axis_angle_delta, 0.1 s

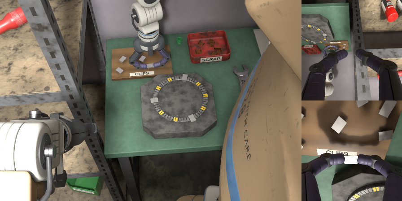R 353 -413 30, 2 0 -100, -95 -30 -2, 18, tips 0 -19 130, 0 16 130. L 420 -33 289, 15 -54 -83, 97 26 0, 14, tips 0 15 146, 0 -15 147. Base. Camera 168 264 896, 15 -53 -83, -98 -19 -6

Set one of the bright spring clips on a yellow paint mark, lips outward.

right position: -1.1 2.2 2.7; rotation: -0.01 0.03 -1.00 10.0; gripper: 0.3; thumb: 0.0 0.4 -0.1; index: 0.0 -0.5 -0.2
left position: 0.0 0.0 0.0; rotation: -0.85 -0.53 0.04 0.1; gripper: 1.4; thumb: 0.0 0.0 0.0; index: 0.0 0.0 0.0
base: 0.0 0.0 0.0
